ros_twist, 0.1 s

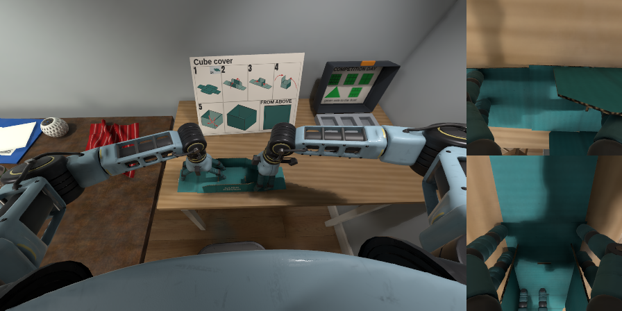R 382 -121 22, 0 14 -99, -100 3 0, 79, tips 19 -50 132, 19 45 133, -19 48 132, -19 -48 132. L 411 90 7, 1 1 -100, -2 -100 -1, 112, tips 19 78 124, 19 -75 126, -19 -75 125, -19 78 124. Base. Head -4 58. Camera 121 -5 596, 53 -4 -85, -7 -100 0

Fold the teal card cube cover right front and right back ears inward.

right_twist: {linear: {x: 0.000, y: 0.000, z: 0.000}, angular: {x: 0.00, y: 0.00, z: 0.00}}
right_gripper: {position: 0.074}
right_thumb: {thumb_x: 0.000, thumb_y: 0.000, thumb_z: 0.000}
right_index: {index_x: 0.000, index_y: -0.012, index_z: 0.000}
right_middle: {middle_x: 0.000, middle_y: -0.018, middle_z: -0.001}
right_ring: {ring_x: 0.000, ring_y: 0.015, ring_z: 0.001}
left_twist: {linear: {x: 0.000, y: 0.000, z: 0.000}, angular: {x: 0.00, y: 0.00, z: 0.00}}
left_gripper: {position: 0.112}
left_thumb: {thumb_x: -0.010, thumb_y: 0.011, thumb_z: -0.008}
left_index: {index_x: 0.000, index_y: -0.010, index_z: -0.018}
left_middle: {middle_x: 0.000, middle_y: -0.008, middle_z: -0.010}
left_ring: {ring_x: 0.000, ring_y: 0.011, ring_z: -0.009}
cmd_vel: {linear: {x: 0.000, y: 0.000}, angular: {z: 0.00}}
head: {pan: 0.00, tilt: 0.00}
